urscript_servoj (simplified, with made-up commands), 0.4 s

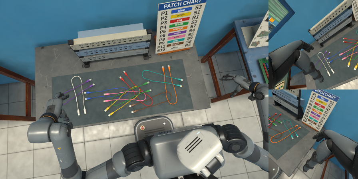R joints -52 50 53 138 97 -69 -4, 310 -419 224, -7 29 -95, 98 18 -2, 96, tips 17 -13 122, 29 106 123, 6 107 125, -18 107 121. L joints -32 65 72 128 92 -96 10, 336 505 415, 0 0 -100, -100 0 0, 96, tips 17 13 122, 29 -106 123, 6 -107 125, -13 -41 76. Torso joints 679. Base. Camera 194 189 1196, 21 -4 -98, -19 -98 0
right: servoj([-0.9158, 0.8796, 0.9167, 2.4107, 1.6892, -1.2126, -0.0619])
right: rq_move(0)
right: set_thumb([0.017, -0.013, 0.122])
right: set_index([0.029, 0.106, 0.123])
right: set_middle([0.006, 0.107, 0.125])
right: set_ring([-0.018, 0.107, 0.121])
left: servoj([-0.5610, 1.1389, 1.2630, 2.2426, 1.6030, -1.6784, 0.1738])
left: rq_move(0)
left: set_thumb([0.017, 0.013, 0.122])
left: set_index([0.029, -0.106, 0.123])
left: set_middle([0.006, -0.107, 0.125])
left: set_ring([-0.013, -0.041, 0.076])
set_torso([0.679])
set_base([0.000, 0.000, 0.0000])

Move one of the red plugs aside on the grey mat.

right: set_index([0.029, 0.106, 0.124])
left: servoj([-0.5404, 1.1224, 1.2463, 2.2561, 1.6597, -1.6731, 0.1187])
left: rq_move(6)
left: set_thumb([0.017, 0.007, 0.124])
left: set_index([0.028, -0.100, 0.124])
left: set_middle([0.006, -0.100, 0.125])
left: set_ring([-0.013, -0.040, 0.067])
set_base([0.000, 0.000, 0.0005])
